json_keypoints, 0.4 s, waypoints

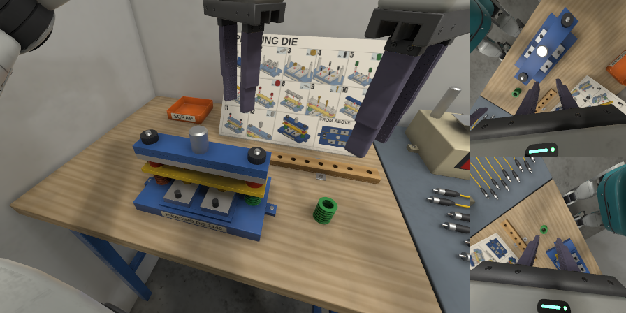R 415 -38 219, 0 0 -100, -85 52 0, 44. L 457 168 217, 0 0 -100, 54 84 0, 44. Base. Head 24 41. Camera 147 35 371, 69 31 -65, 41 -91 0
{"right": {"points": [415.5, -38.0, 338.9, 442.7, -55.0, 218.9, 388.3, -21.6, 218.8]}, "left": {"points": [457.6, 167.9, 337.1, 474.8, 194.5, 217.1, 440.1, 140.9, 217.2]}, "base": [0.0, 0.0, 0.000], "head": [0.424, 0.711]}

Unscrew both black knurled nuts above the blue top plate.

{"right": {"points": [415.2, -38.4, 339.0, 442.5, -55.1, 219.0, 388.1, -21.7, 218.9]}, "left": {"points": [457.4, 167.5, 337.3, 474.6, 194.3, 217.3, 439.9, 140.7, 217.3]}, "base": [0.0, 0.0, 0.215]}
